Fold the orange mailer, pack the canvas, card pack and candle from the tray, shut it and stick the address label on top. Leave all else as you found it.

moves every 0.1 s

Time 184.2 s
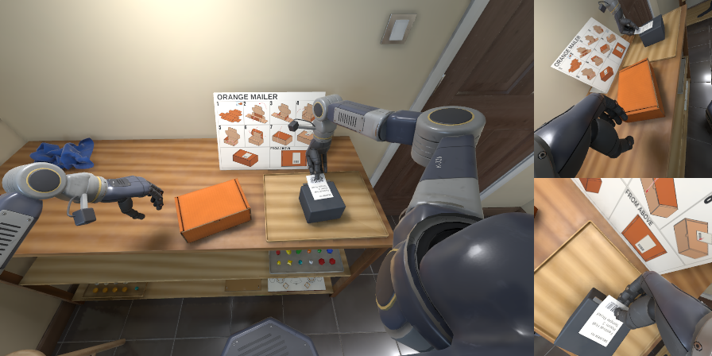C549 R543640371513572432486569571003t515536624i521552626m504555626r488553622l472557609e581561324 L418625327500600500430500428031t515476624i521430625m504431625r488430622l473428609e380593237 E479549

Rt500505500m500495500l500495500
R500498499t500501500i500497499m500499500r500496500l500495500
R500493498502500500500t500506498i500494498m500500499r500495500l500494500
R500487496504500501500t501511496i499492497m500499499
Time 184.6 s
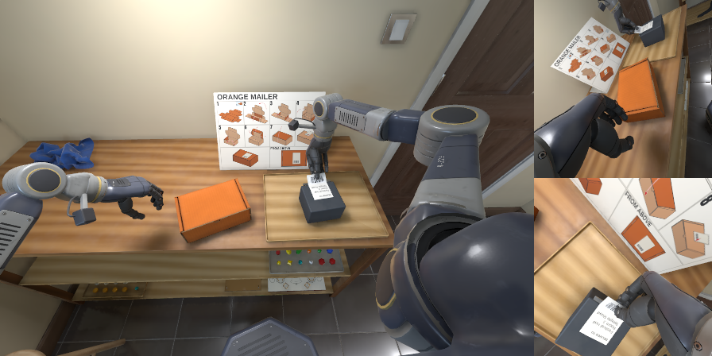C549 R543638371513573433486568572000t515538624i521550626m504552625r488548622l472550610e581560324 L418625327500600500430500428031t515476624i521430625m504431625r488430622l473428609e380593237 E479549

R501482494505500501500t501515494i499491496m500498498
R502480492505500501500t501512495
R502479490505500501500t502512496i499490496m500497499
R502478488504500501500
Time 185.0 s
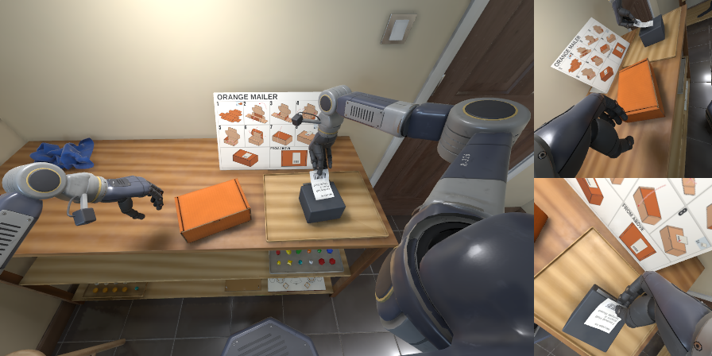C549 R543629368511578439485562577000t515540624i520550625m504552625r488547622l472549609e588555319 L418625327500600500430500428031t515476624i521430625m504431625r488430622l473428609e380593237 E479549

R502477487e510482490
R502474488
R501469494
R500467499
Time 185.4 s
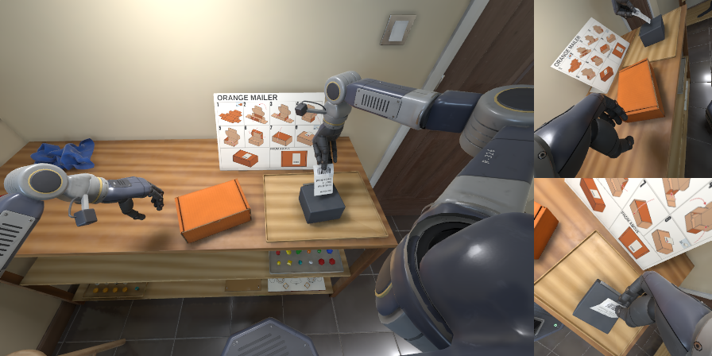C549 R544620365511579440485561578000t515540624i520550625m504552625r488547622l472549609e592548316 L418626327500600500430500428031t515476624i521430625m504431625r488430622l473428609e380593237 E479549

R499478501e498497501
R500492500
hold
hold
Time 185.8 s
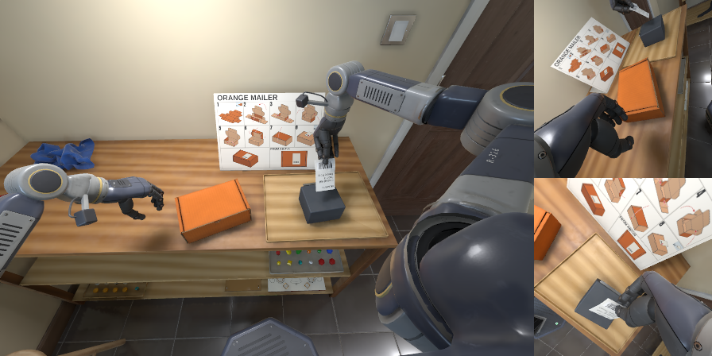C549 R544615365511579439485562577000t515540624i520550625m504552625r488547622l472549609e592547315 L418626327500600500430500428031t515476624i521430625m504431625r488430622l473428609e380593237 E479549

hold
hold
R499499498
hold
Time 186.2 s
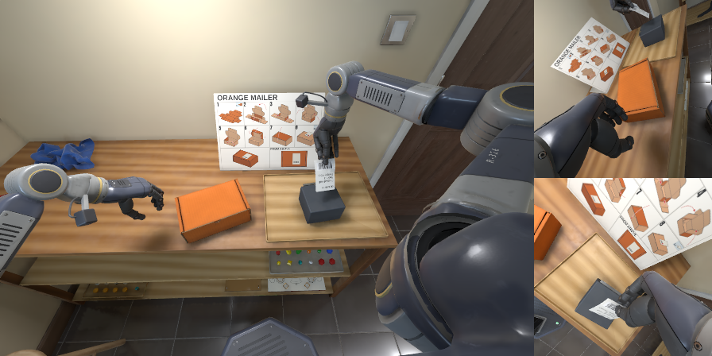C549 R544615365511579439485562577000t515540624i520550625m504552625r488547622l472549609e592547315 L418626327500600500430500428031t515476624i521430625m504431625r488430622l473428609e380593237 E479549

R500499498m501496498
hold
hold
R500499499
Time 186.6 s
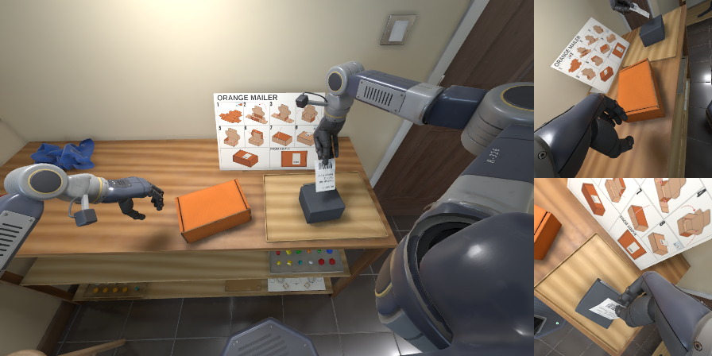C549 R544614365511579439485562577000t515539624i520550625m505552625r488547622l472549609e592547315 L418626327500600500430500428031t515476624i521430625m504431625r488430622l473428609e380593237 E479549

R493500497500493500500
R481501494500480499500
R471502492500471498500
R468502491499469498500e478502516
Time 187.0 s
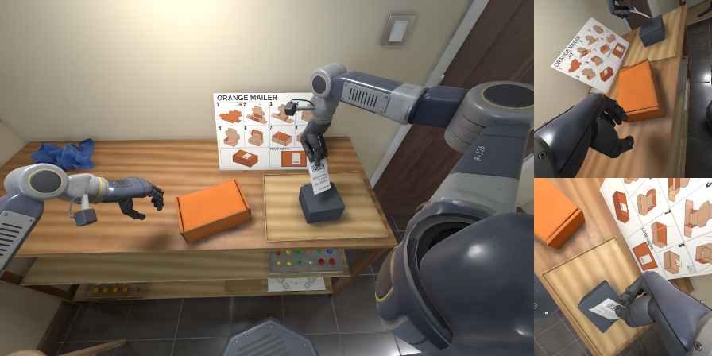C549 R535615363531578446463562569000t515539624i520550625m505552625r488547622l472549609e587548319 L418626327500600500430500428031t515476624i521430625m504431625r488430622l473428609e380593237 E479549

R469502490499469499500e477499515
R471502490499469499500
R472502490500469499500
R471502489500469499500
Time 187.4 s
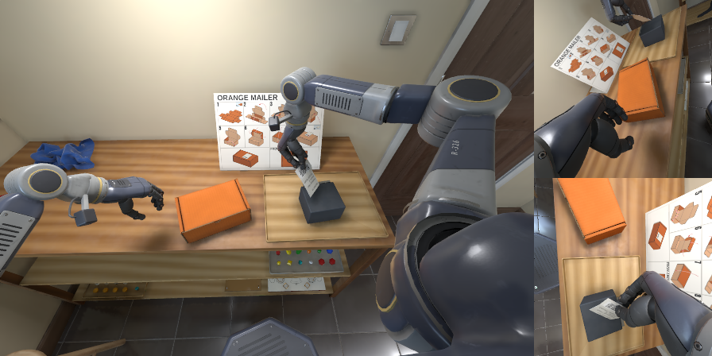C549 R524616360554577465437564544000t515539624i520550625m505552625r488547622l472549609e578549324 L418626327500600500430500428031t515476624i521430625m504431625r488430622l473428609e380593237 E479549

R471502489500469499500e477501511
R471502489500469499500
R472502489500469499500
R473503489500469499500i500492497m500495497
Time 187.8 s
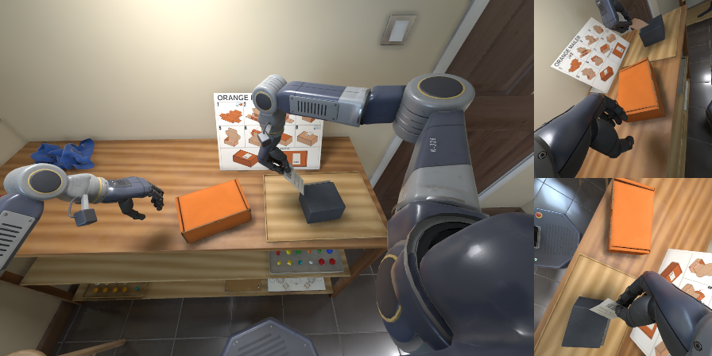C549 R512617357565576494425565510000t515539624i520550625m505552625r488547622l472549609e569550329 L418626327500600500430500428031t515476624i521430625m504431625r488430622l473428609e380593237 E479549

R473503489500469499500e478501507
R473502489501469499500e478499506
R474502489501469499500e477502506
R475502489501469499500e479503505
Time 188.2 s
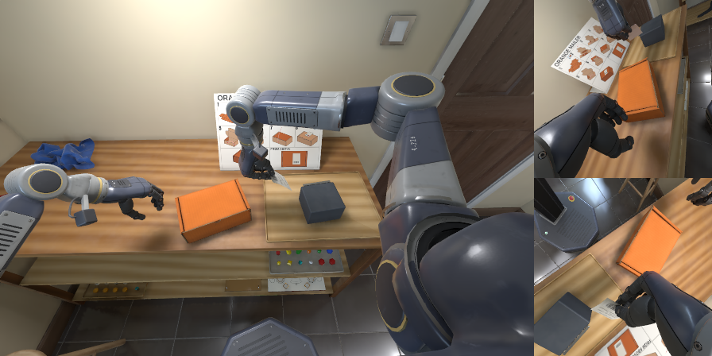C549 R501619354563574522428567480000t515539624i521550625m504551624r488547622l472549609e560550332 L418626327500600500430500428031t515476624i521430625m504431625r488430622l473428609e380593237 E479549

R475502490501470499500e479502504
R475503490501470499500e481502503
R476503489501469500500e482504503
R477502490502469500500e485503502
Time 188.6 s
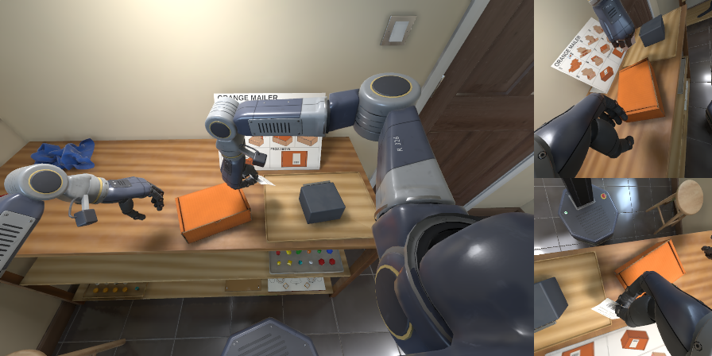C549 R489620351547573549446568451000t515539624i521550625m504551624r488547622l472549609e552551333 L418626327500600500430500428031t515476624i521430625m504431625r488430622l473428609e380593237 E479549

R477502490502469500500e486502501
R477502491501469500500e485503501
R477502492501469500500e486504501
R476503491502469500500e487505501
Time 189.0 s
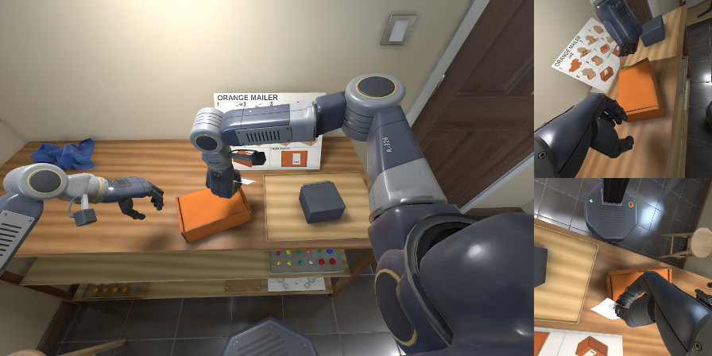C549 R476621348516571568478570432000t515539624i521550625m504551624r488547622l472549609e546551333 L418626327500600500430500428031t515476624i521430625m504431625r488430622l473428609e380593237 E479549

R477503491502469500500e490506501
R477502493501469500500e490503500
R478502493501469501500
R478502493501469501500
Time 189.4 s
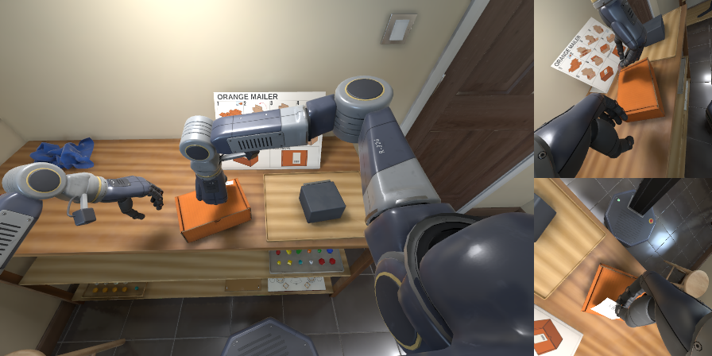C549 R464621345482570569510571431000t515539624i521550625m504551624r488547622l472549609e542553333 L418625327500600500430500428031t515476624i521430625m504431625r488430622l473428609e380593237 E479549

R483501495501476500500
R492500498501488500500
hold
hold
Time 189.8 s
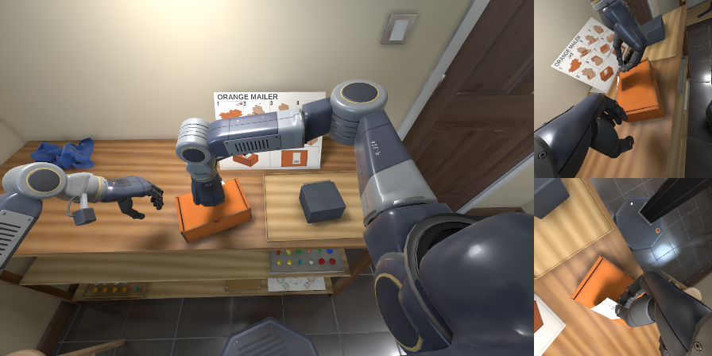C549 R460622344471569566521572434000t515539624i521550625m504551624r488547622l472549609e540554334 L418625327500600500430500428031t515476624i521430625m504431625r488430622l473428609e380593237 E479549

R502500499
R502503498 L505500503500504501500
R502509497 L512503510499512502500
R502513497e497504500 L516504515498517503500
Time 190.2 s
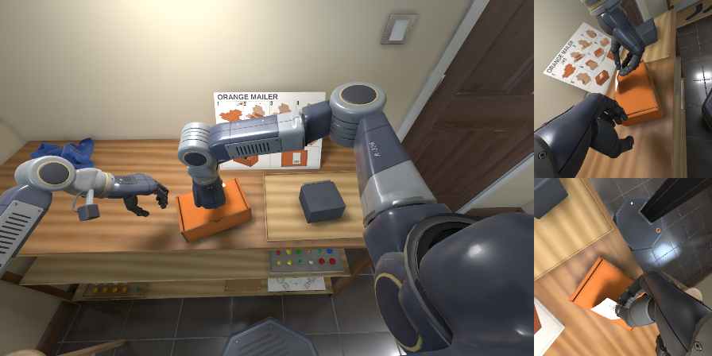C549 R461624343471569566521572434000t515539624i521550625m504551624r488547622l472549609e540555334 L421626330498600499422498437031t515476624i521430625m504431625r488430622l473428609e381592242 E479549

R502514497 L518505518498518503500
R502513496 L524505519498517503500e514488538
R503512494501500501500 L532506521497515502500e519487541
R504511493 L538506523497511502500
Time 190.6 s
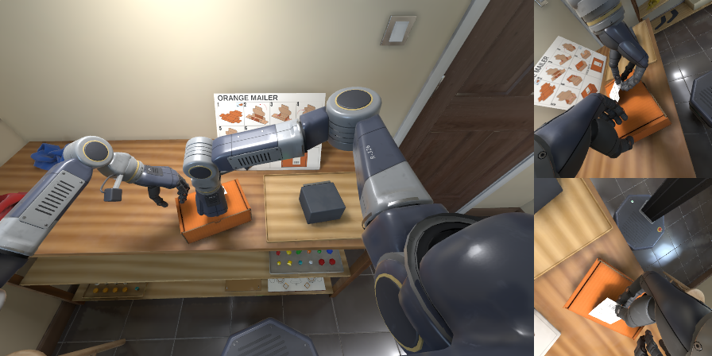C549 R461631341471568567521573435000t515539624i521550625m504551624r488547622l472549609e540558334 L432630339494600495410493457031t515476624i521430625m504431625r488430622l473428609e387588258 E479549

R504511494501500501500 L542507523497507501500
R503511495501500500500 L543506523497505501500
R502512495502500500500 L543506523496504500500
R502509495 L533509517497503500500e528494528
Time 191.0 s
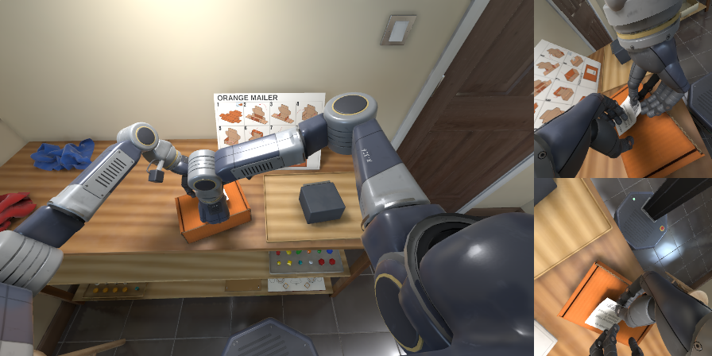C549 R462636339471567568521574436000t515539624i521550625m504551624r488547622l472549609e539560334 L450633349493599490407490465031t515476624i521430625m504431625r488430622l473428609e400586274 E479549

R502504497 L516515507
L503516501
L499512498
L499509498
